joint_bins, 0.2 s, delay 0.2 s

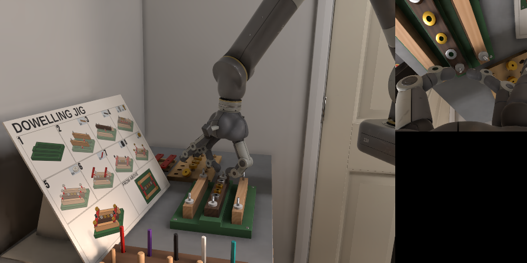R joints -12 31 -35 122 19 37 1, 498 -161 927, 5 -6 -100, 59 -80 8, 20, tips 0 -23 158, 30 124 158, 0 20 160, -30 125 157. Torso joints 798. Base. Camera 743 673 1243, -20 -95 -23, -98 20 2

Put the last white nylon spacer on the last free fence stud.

139 128 124 121 124 134 123 34 128 128 128 128 128 128 128 128 128 128 128 128 128 128 128 128
